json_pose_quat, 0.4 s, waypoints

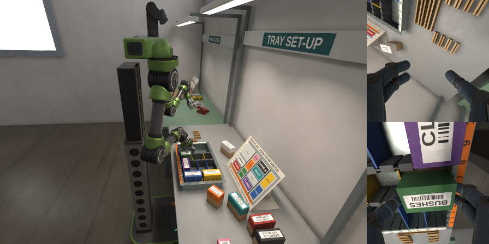R 237 12 955, -1 25 -97, -100 -1 0, 78, tips 0 -48 145, 12 47 147, -12 47 147. L 350 502 1135, 35 -42 -84, -20 84 -50, 59, tips 0 39 145, 12 -38 147, -12 -38 146. Base. Camera 80 -1102 1791, 11 89 -45, 99 -11 2
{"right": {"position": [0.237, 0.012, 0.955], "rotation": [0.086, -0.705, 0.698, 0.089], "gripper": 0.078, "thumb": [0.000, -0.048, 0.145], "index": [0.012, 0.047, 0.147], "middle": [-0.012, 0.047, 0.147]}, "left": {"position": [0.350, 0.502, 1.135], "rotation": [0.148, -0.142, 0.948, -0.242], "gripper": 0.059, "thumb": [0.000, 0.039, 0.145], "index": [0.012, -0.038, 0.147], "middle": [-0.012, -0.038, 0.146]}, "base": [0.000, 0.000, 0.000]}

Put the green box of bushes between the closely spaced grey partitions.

{"right": {"position": [0.237, 0.012, 0.953], "rotation": [0.087, -0.704, 0.699, 0.088], "gripper": 0.089, "thumb": [0.000, -0.054, 0.145], "index": [0.012, 0.052, 0.147], "middle": [-0.012, 0.052, 0.147]}, "left": {"gripper": 0.060}}
